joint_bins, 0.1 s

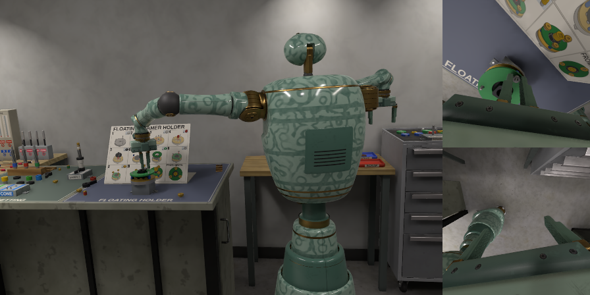R joints 92 -13 75 117 38 132 27, 320 -477 224, 0 0 -100, 0 -100 0, 110. L joints 54 102 -70 79 127 -86 -165, 270 690 108, -1 0 -100, 23 -97 0, 15. Torso joints 383. Base. Camera -1421 539 511, 97 -12 -20, -13 -99 -6

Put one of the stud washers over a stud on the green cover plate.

128 128 128 128 128 128 128 255 128 127 127 128 128 129 128 1 128 128 128 128
